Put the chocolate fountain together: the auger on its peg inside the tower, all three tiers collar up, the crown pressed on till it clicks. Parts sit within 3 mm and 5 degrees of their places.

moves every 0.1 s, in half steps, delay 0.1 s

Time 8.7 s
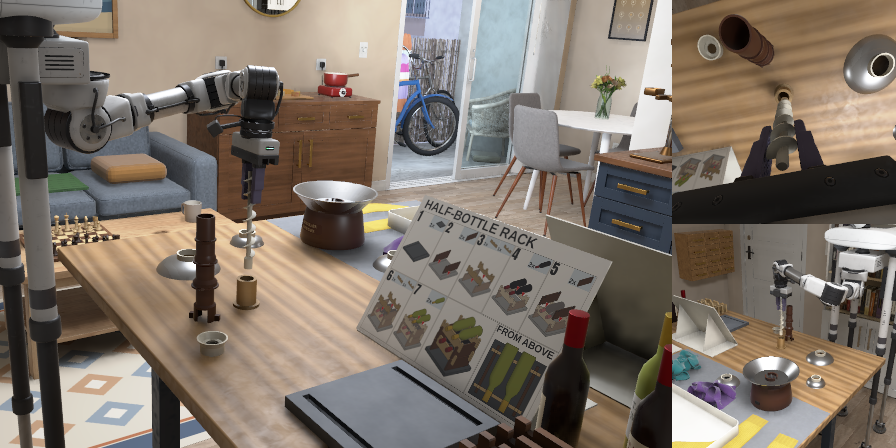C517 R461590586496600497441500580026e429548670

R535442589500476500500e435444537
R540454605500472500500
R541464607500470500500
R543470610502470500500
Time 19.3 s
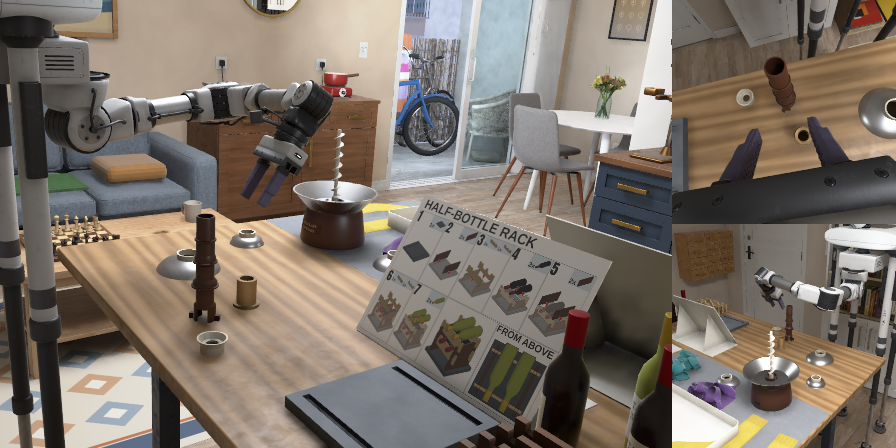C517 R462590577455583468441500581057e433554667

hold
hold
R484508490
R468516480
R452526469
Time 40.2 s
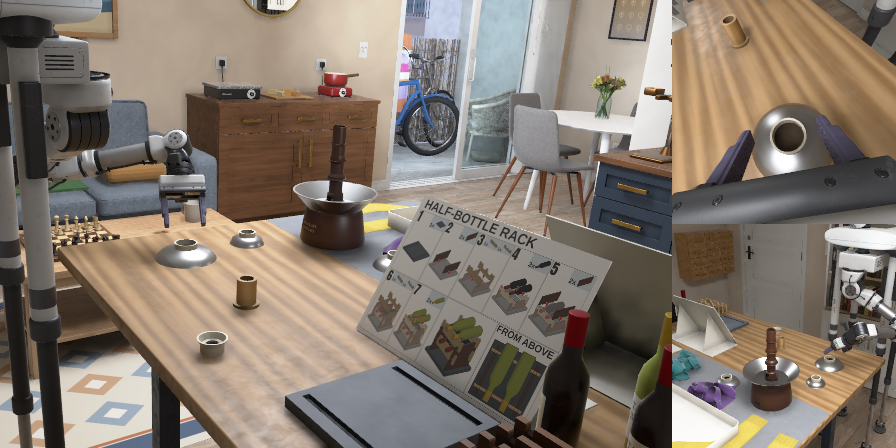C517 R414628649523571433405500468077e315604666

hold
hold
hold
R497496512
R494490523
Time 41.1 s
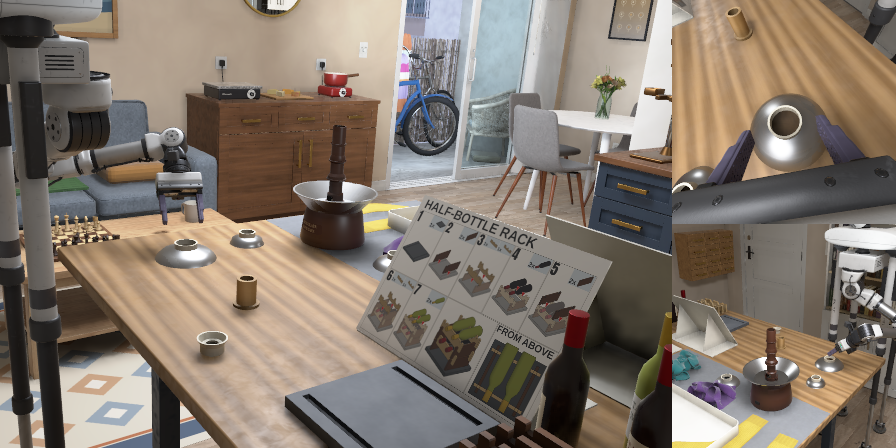C517 R412628654525571434406500465077e313603664

hold
hold
R500502500
hold
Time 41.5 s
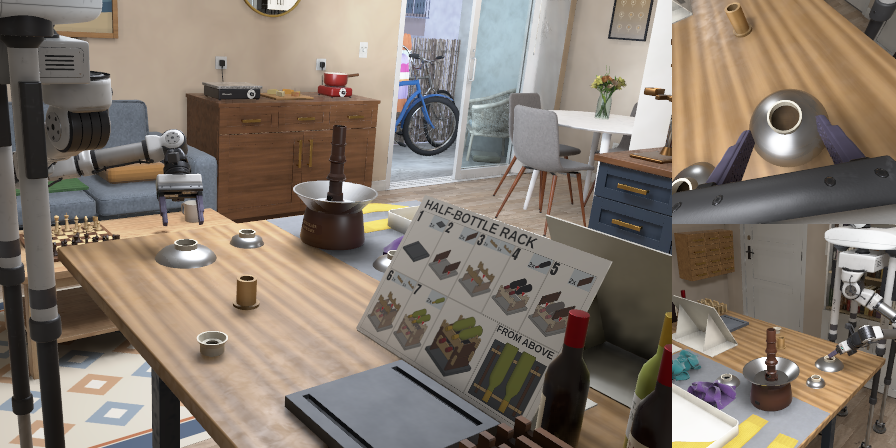C517 R412629655525571434406500465077e313603664

hold
R505512487
R511528474
R514540460
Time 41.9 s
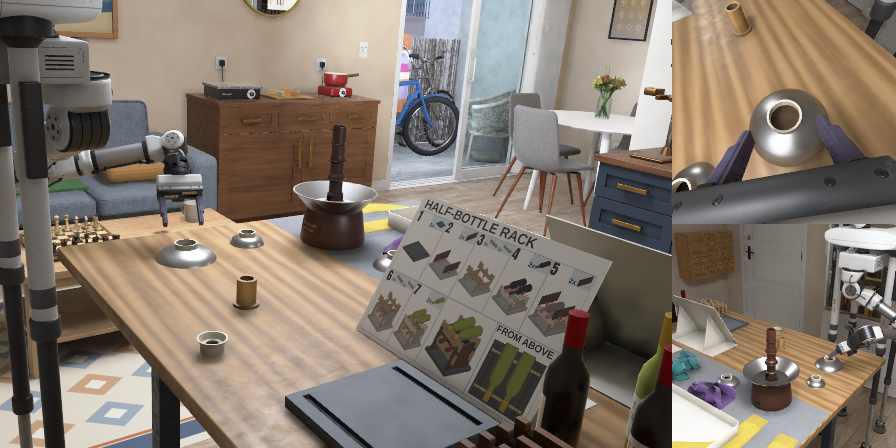C517 R412630655525571434406500465077e313603664

R514542460
R513534466
R508524475500500498466e503518486
R505512487e502514490
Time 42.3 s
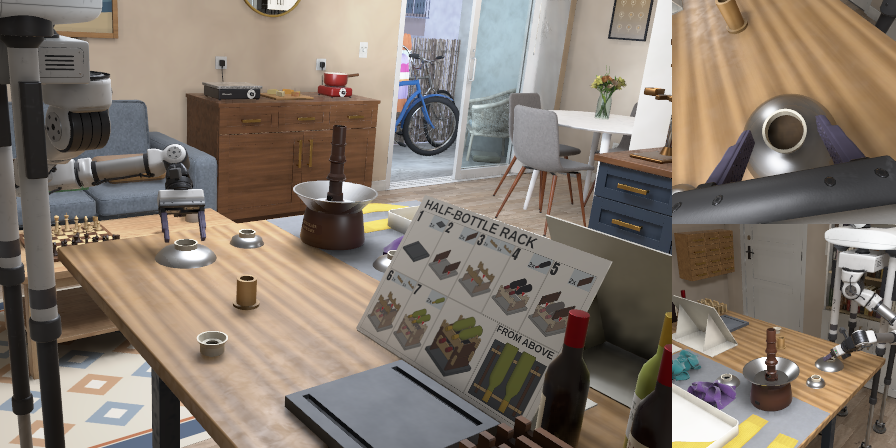C517 R415638647525571434406500465077e314608662

R501508496e501508494
hold
hold
hold
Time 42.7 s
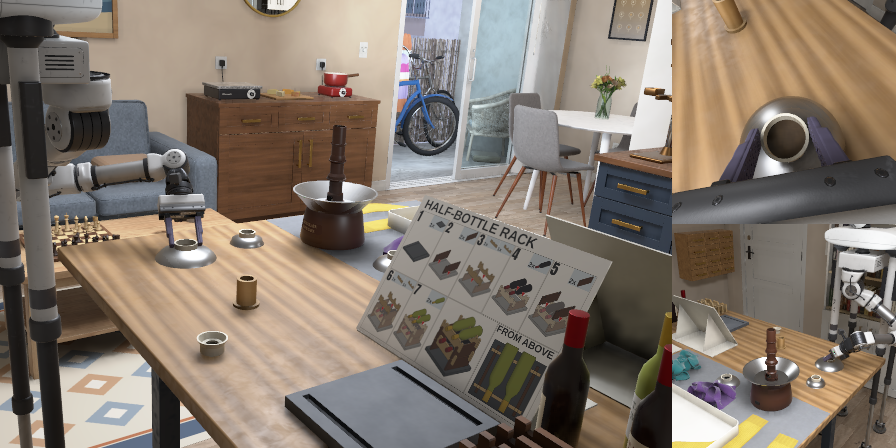C517 R415639645525570434406501465055e314610660

R500482500
R502456500502498500500
R509422504500492500500
R518398511500486500500
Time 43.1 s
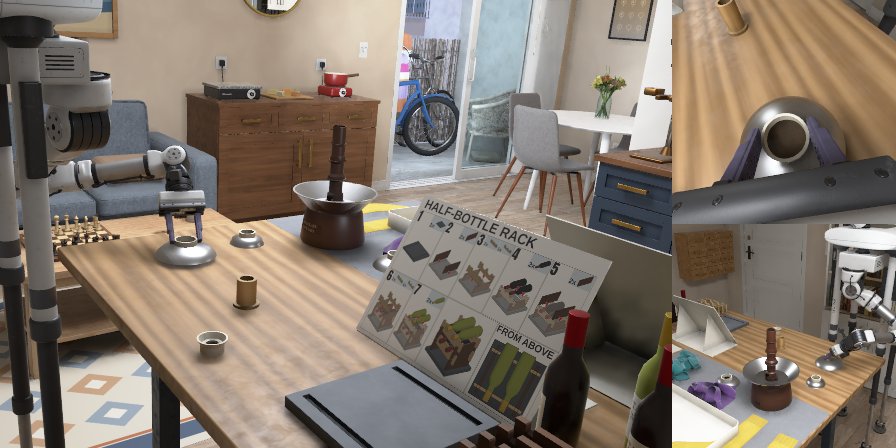C517 R415636645525571434407500464055e314608661

R529388516498474500500
R535390517498466500500e504468524
R540396520498460500500
R544400523500458498500
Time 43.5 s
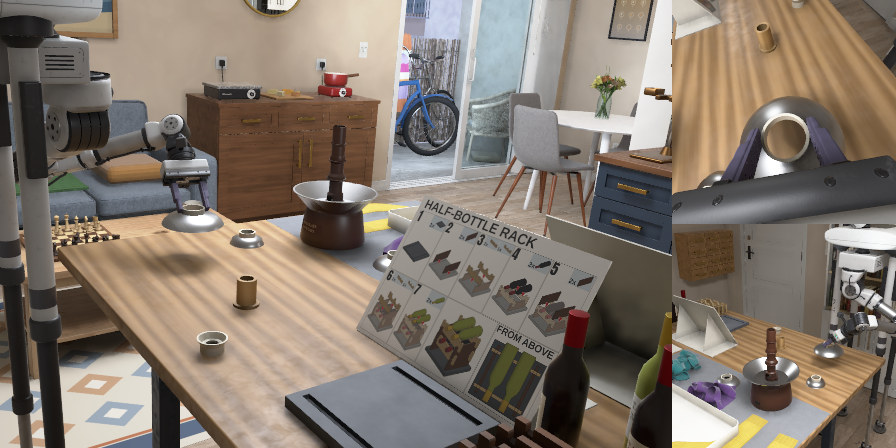C517 R420615648535571439413500450055e315601667

R547404526500458498500
R549406527499458498500
R552408530498458500500
R556410533499458498500
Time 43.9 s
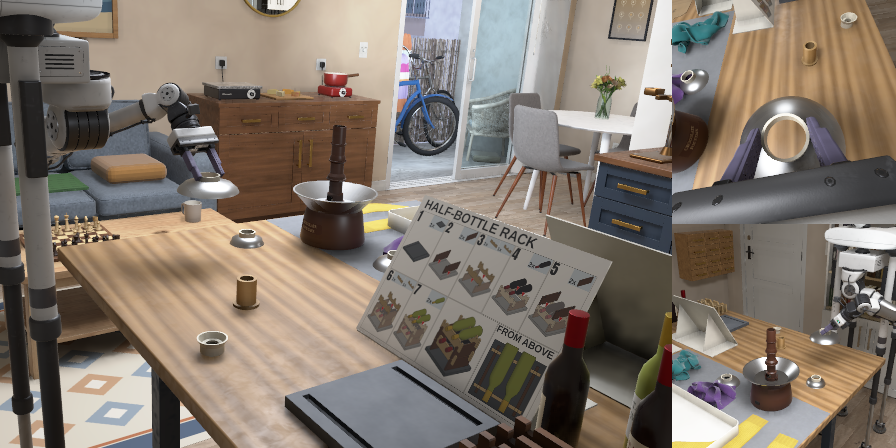C517 R429596653551571452431500427055e317591674

R559412536500460498500
R561416538500460498500
R564420539500458500500
R568422542499458498500
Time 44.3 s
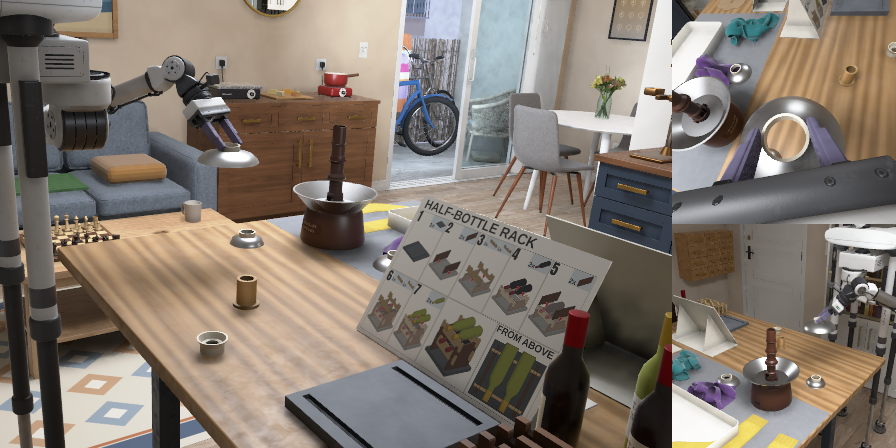C517 R443576661564571471458500409055e324570684

R570426542499458498500
R572430543500460498500
R575436546500458500500
R579440549500458500500
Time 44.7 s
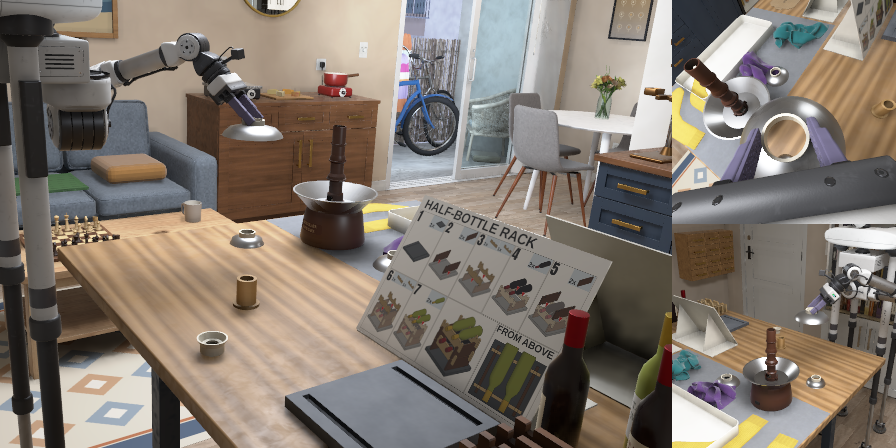C517 R457562669570571490485500401055e334551688

R580448551500458500500
R582452552500458498500
R583460554500458500500
R585466554502458500500e591442498
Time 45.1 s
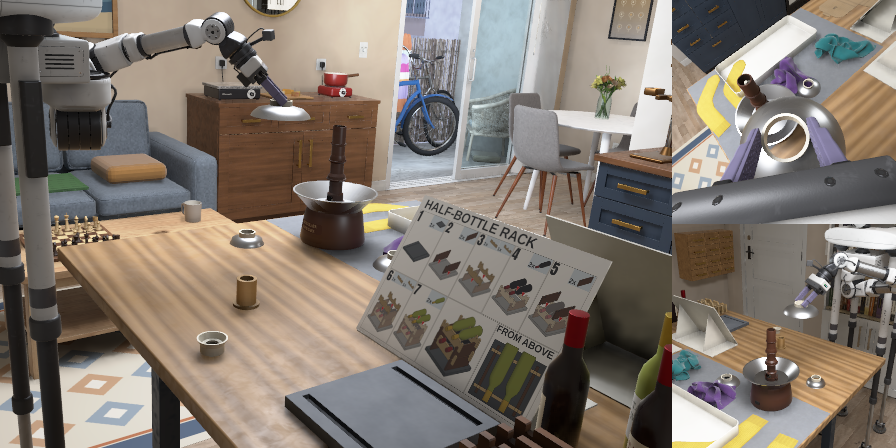C517 R471552678570571507511500401055e345537689

R587476557502458500500e604470504
R589484557500458500500e615500508
R590500560500458500500e615500502
R591514558502462500500e614508498
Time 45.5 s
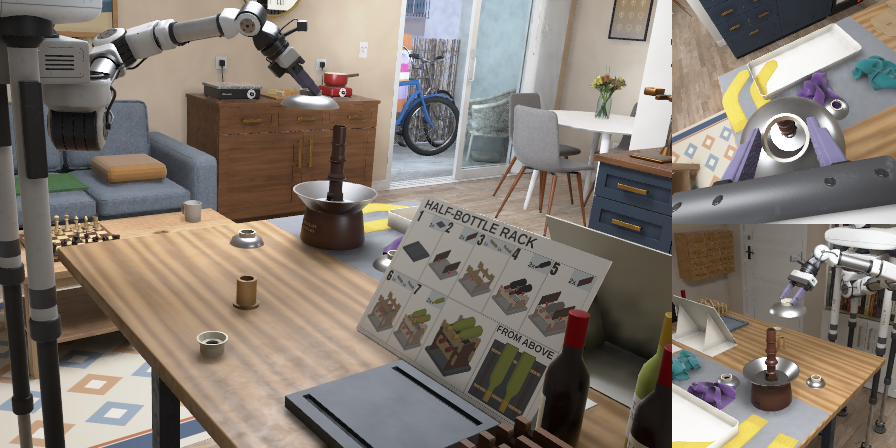C517 R491546690564571529542499409055e371530689

R577536548502470500500e593526501
R557556535500480500500e567540504
R531560522
R512548511501496502500
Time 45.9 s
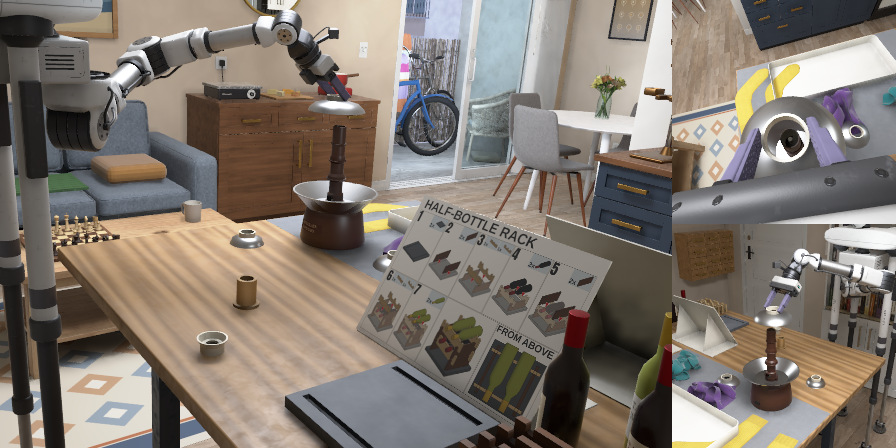C517 R505552698558571540557499418055e384533689

R499526504
hold
R498502501500500500500
hold
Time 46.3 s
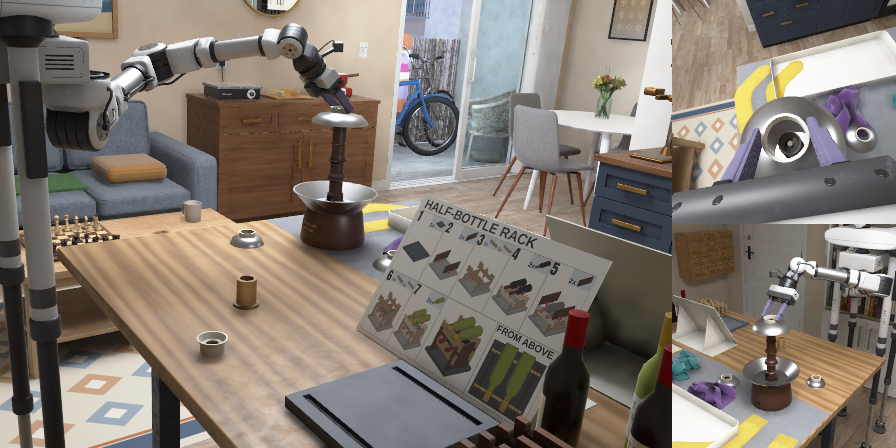C517 R506558699557571541558500419055e386536690

hold
R500518500
R500538500
R500558502
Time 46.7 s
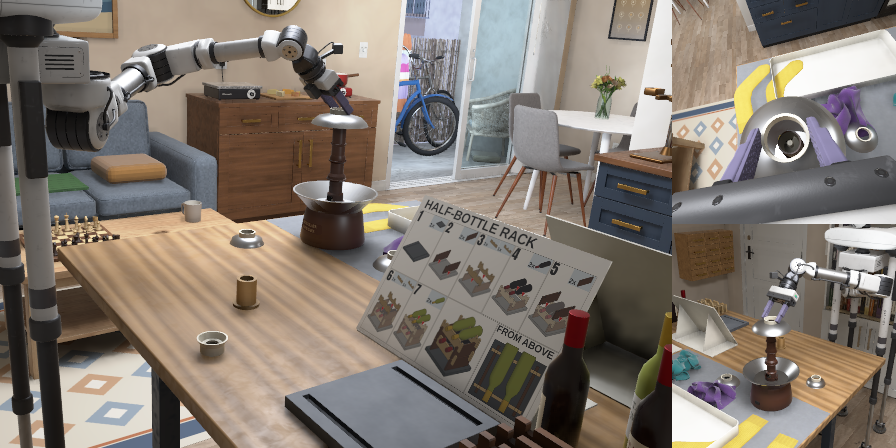C517 R506562699557571541558500419055e385538690

R500568500
R500576500
R500576500
R500572500
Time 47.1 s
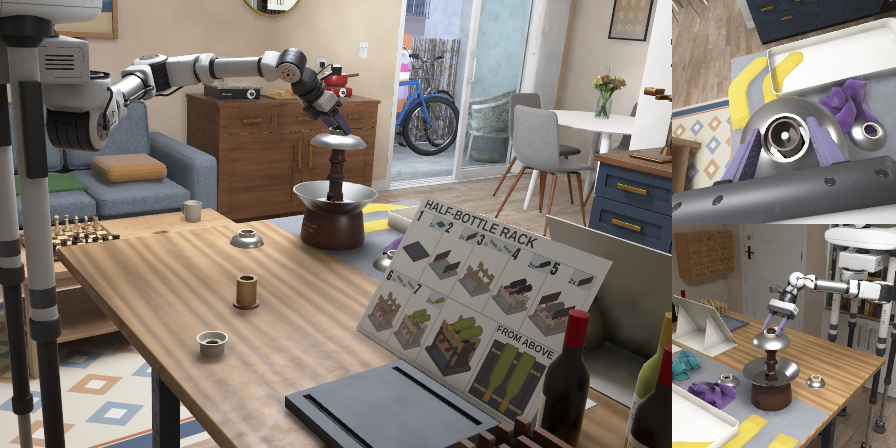C517 R506574700557571541558500419055e385543692

R500564500
R500550500
R500534500
R499516498
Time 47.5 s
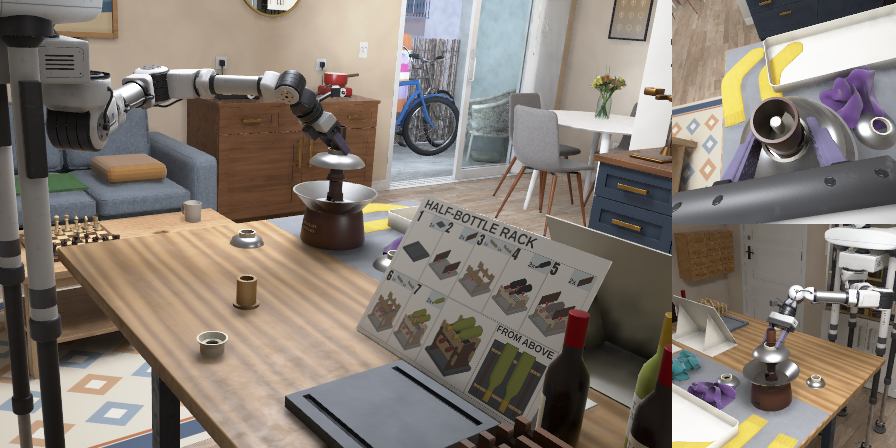C517 R506586700557571541558500419055e384549693

hold
hold
hold
R500500500
R500502500
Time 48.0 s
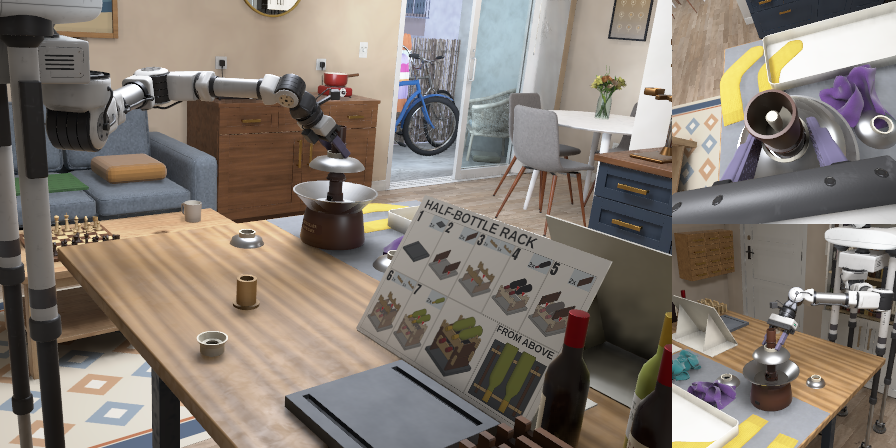C517 R506587700557571541558500419055e384551693

R502504500
R502506500
R500506498
R500508498
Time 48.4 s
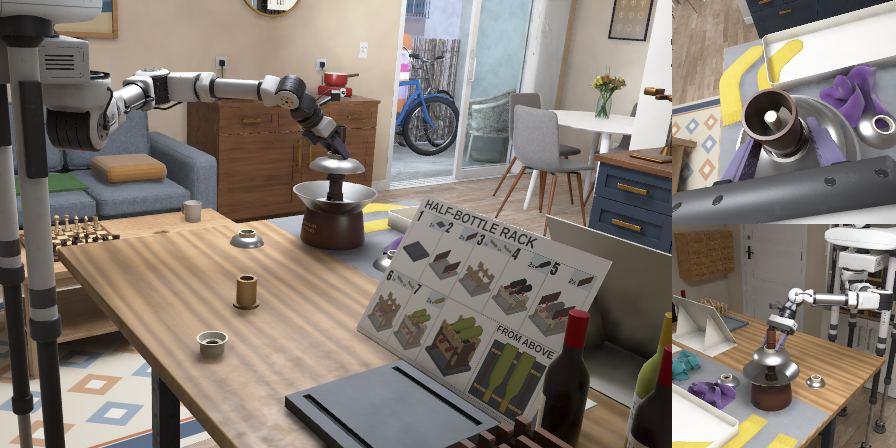C517 R507588700557571541558500419055e384551693

R500508500
R500510500
R500510500
R500510500
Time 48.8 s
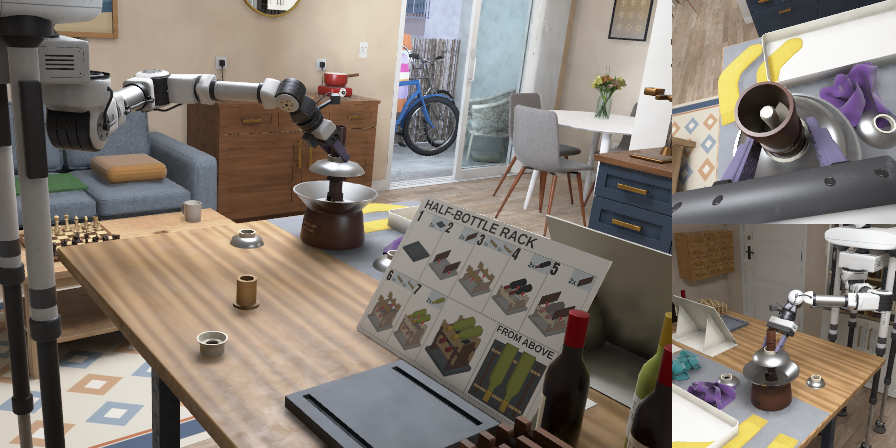C517 R507590699557571541558500419055e384552693

R500510500
R500510500
R500512500
R500510500
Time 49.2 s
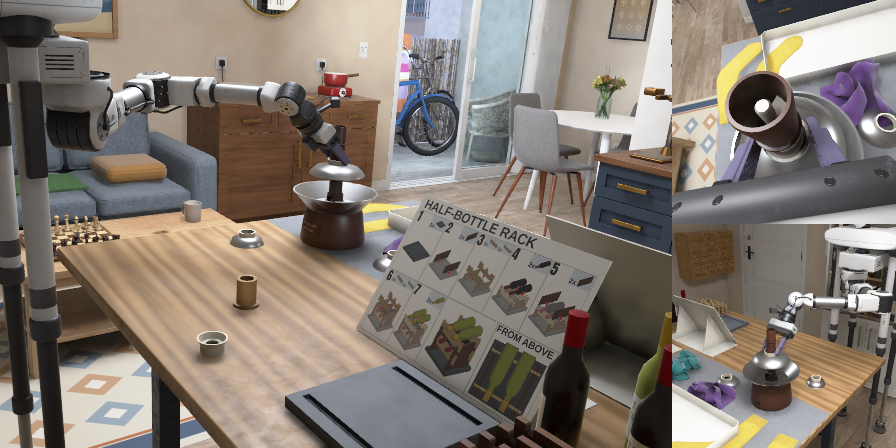C517 R507592700557571541558500419055e384553693

R498510500
R498510500
R500512500
R500510500
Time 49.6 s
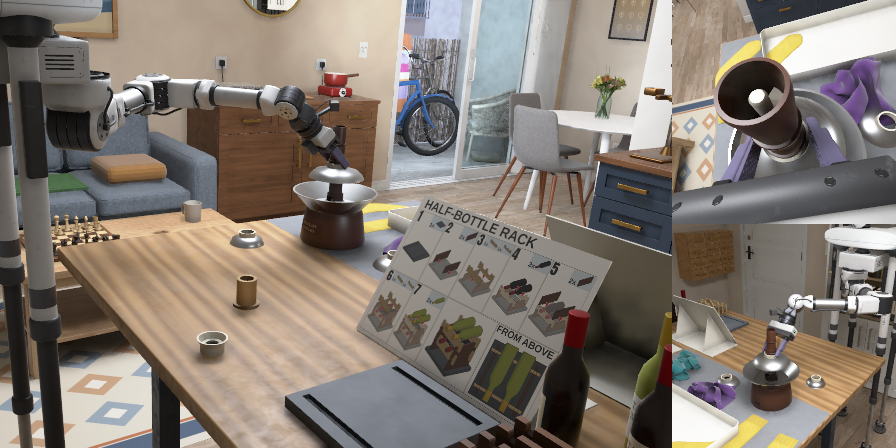C517 R506595700557571541558500419055e384554694

R500510500
R500510500
R500510500
R500510500
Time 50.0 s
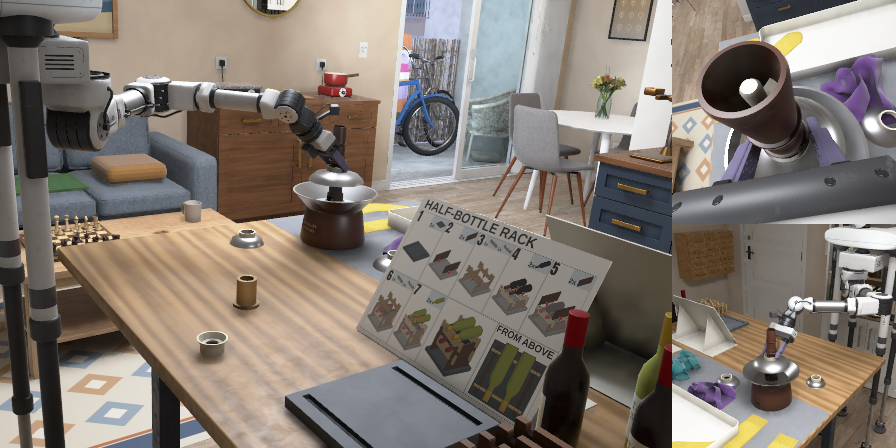C517 R507597700557571541558500419055e384556694

R500510500
R500510500
R500510500
R498510500
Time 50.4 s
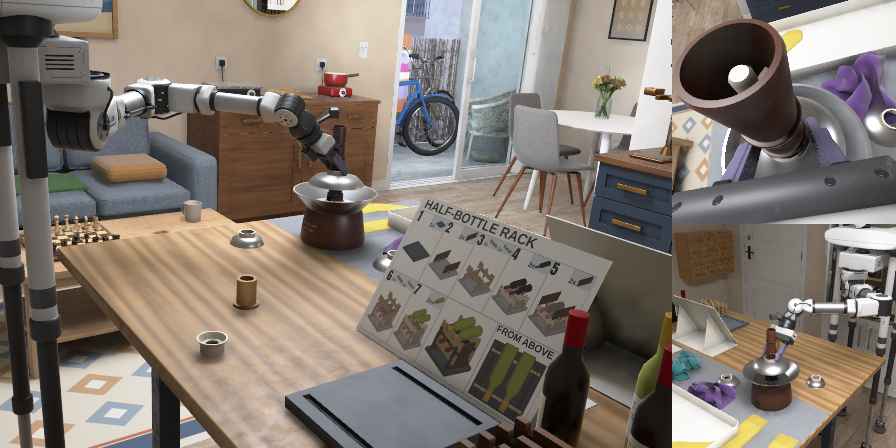C517 R507599700557571541558500419055e385557694

R498512500
R500512500
R500510500
R500510500
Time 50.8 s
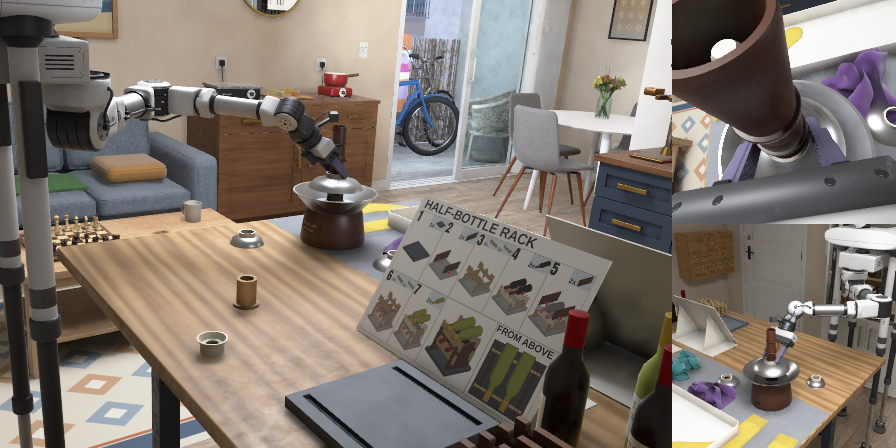C517 R506601700557571541558500419055e384558694

R500500500
hold
hold
hold
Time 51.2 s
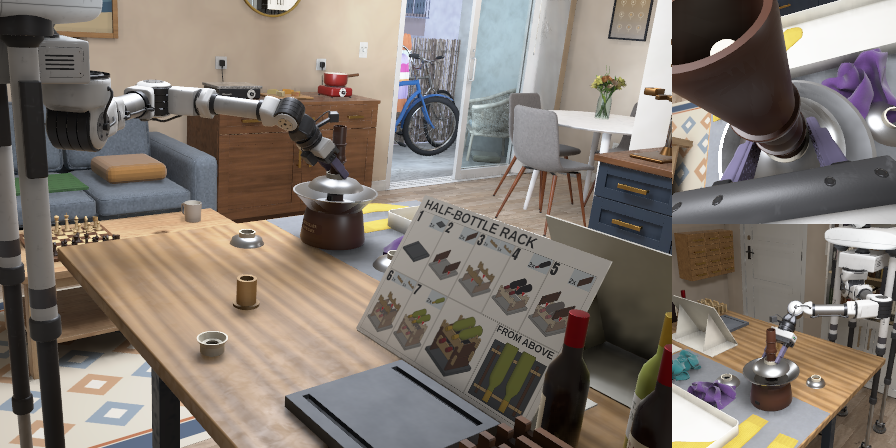C517 R506601700557571541558500419055e384558694

hold
hold
R500500500500500500521
hold
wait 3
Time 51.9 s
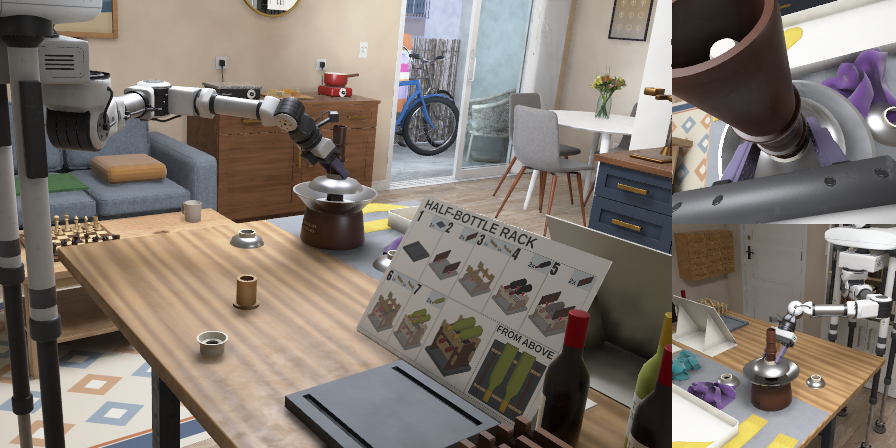C517 R506601700557571541558500419063e384558694

hold
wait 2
R488486491
R476468482
R456442468
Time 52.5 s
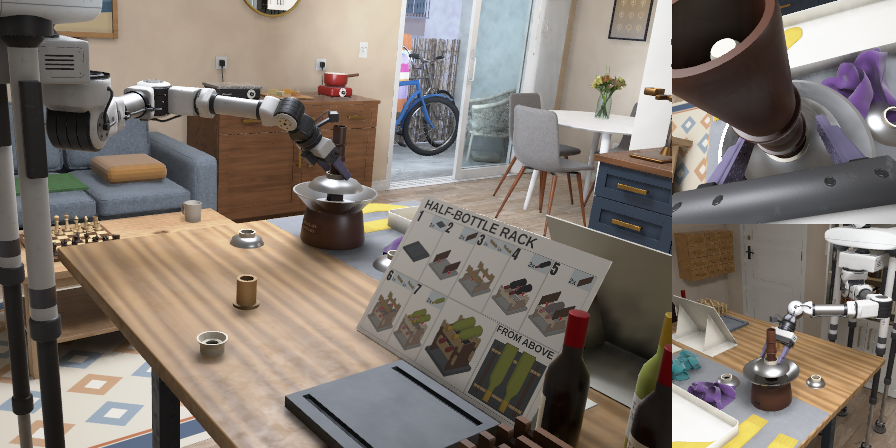C517 R506601699557571541558500419076e384558694

R446430460500500500495
R451430450
R471440445
R507460432
